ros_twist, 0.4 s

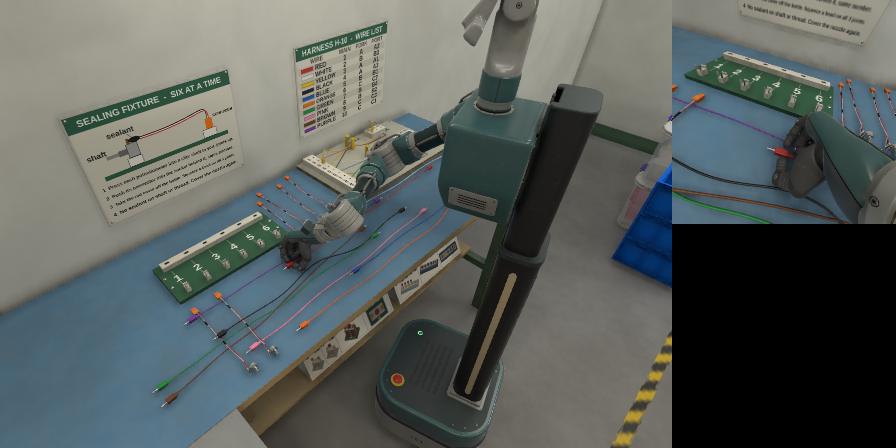R 427 257 798, 12 44 -89, 96 -26 0, 8, tips 17 30 107, 18 63 108, 7 43 74, -10 40 66, -21 39 59. Base. Camera -66 868 1608, 38 -66 -65, -87 -49 -1

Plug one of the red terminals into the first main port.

twist: {linear: {x: 0.000, y: -0.001, z: -0.003}, angular: {x: 0.01, y: 0.00, z: 0.00}}
gripper: {position: 0.000}
thumb: {thumb_x: 0.000, thumb_y: 0.000, thumb_z: 0.000}
index: {index_x: 0.002, index_y: -0.013, index_z: -0.001}
middle: {middle_x: 0.000, middle_y: 0.000, middle_z: 0.000}
ring: {ring_x: 0.000, ring_y: 0.000, ring_z: 0.000}
little: {little_x: 0.000, little_y: 0.000, little_z: 0.000}
cmd_vel: {linear: {x: 0.000, y: 0.000}, angular: {z: 0.000}}
